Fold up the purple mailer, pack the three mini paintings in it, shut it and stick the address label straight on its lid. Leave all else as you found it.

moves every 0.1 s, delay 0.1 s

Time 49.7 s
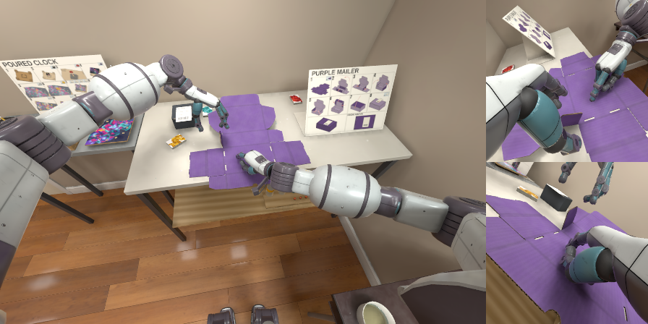C553 R507668367485595528456468584000t544596617i540636649m507550581e632608284 L467633398506596473402501481077t522486653i530377656m506401655e384575314 E496553

L508502503t499493500m500504500
L507504503498500501500t499496500m500505500
L507505502497501500500t500494500m500504500
L506505502497501500500t500497500m500505500
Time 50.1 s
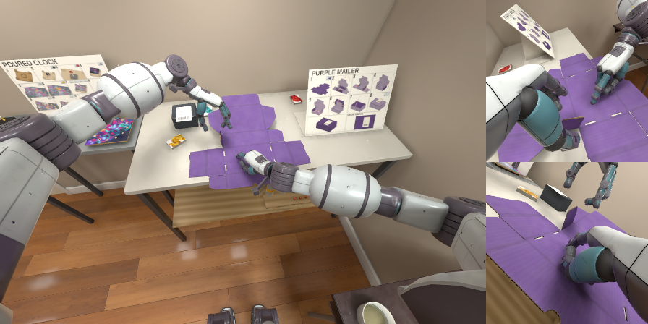C553 R507668367485595528456468584000t544596617i540636649m507550581e632608284 L470634399505595470402500482067t521480653i530377656m506407654e388575317 E496553

Ri498481506 L506506502t500494500
L506507502498500500500t500493500m499505500
L505511500t500501500i500497499m499501500
L505514499t500498499i500501500m500502499
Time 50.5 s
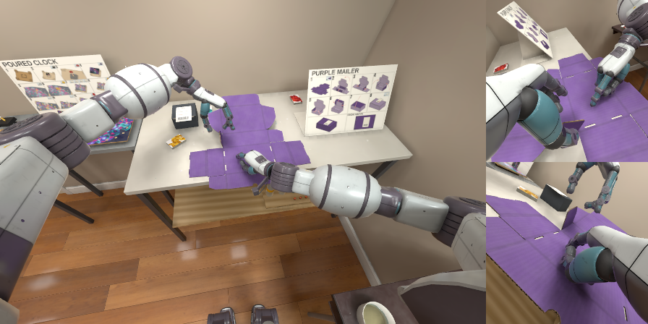C553 R507668367484595528456468584000t544596617i540636650m507550581e632608284 L473636399505594466401499483059t521474653i530377656m506412654e392576319 E496553

Ri497481505 L504517498t500501500i500498499m500502500
L502518497t500496500i500500498m500505500
L501519496t500494501i500501498e499506498
Ri497481505 L501519495t500491500i500504498m500505500
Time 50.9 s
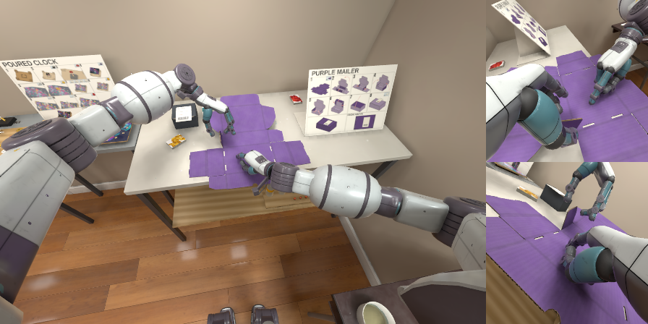C553 R507668367484595528456468584000t544596617i540636650m507550581e632608284 L474643398505594466402499483056t521473653i530380656m506415654e393580318 E496553

L501518496t500491500i500506499m500505500
L501517496t500496500i500508500m500505500
L501510498t500498500i500510500
Lt500498500i500511500
